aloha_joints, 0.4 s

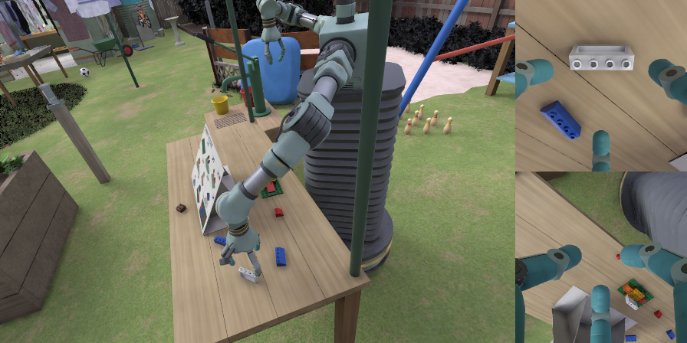R joints 101 44 -72 125 -117 134 82, 365 -189 420, 0 0 -100, -69 72 0, 39, tips 0 -28 146, 24 14 146, -24 14 146. L joints 64 86 -106 64 -87 61 -28, 270 718 76, 0 0 -100, 95 30 0, 88, tips 0 52 147, 45 -26 147, -45 -26 147. Torso joints 421. Base. Camera -15 1163 802, 32 -73 -60, -95 -28 -16
[1.115, 1.507, -1.842, 1.109, -1.517, 1.072, -0.490, 0.62, 0.000, 0.052, 0.147, 0.045, -0.026, 0.147, -0.045, -0.026, 0.147, 1.770, 0.775, -1.252, 2.190, -2.047, 2.346, 1.433, 0.28, 0.000, -0.028, 0.146, 0.024, 0.014, 0.146, -0.024, 0.014, 0.146, 0.421, 0.000, 0.000, 0.000]

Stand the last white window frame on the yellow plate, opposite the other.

[1.052, 1.463, -1.860, 1.066, -1.430, 0.995, -0.499, 0.62, 0.000, 0.053, 0.147, 0.045, -0.027, 0.147, -0.045, -0.026, 0.147, 1.770, 0.774, -1.252, 2.190, -2.047, 2.346, 1.433, 0.28, 0.000, -0.028, 0.146, 0.024, 0.014, 0.147, -0.024, 0.014, 0.147, 0.421, 0.000, 0.000, 0.000]
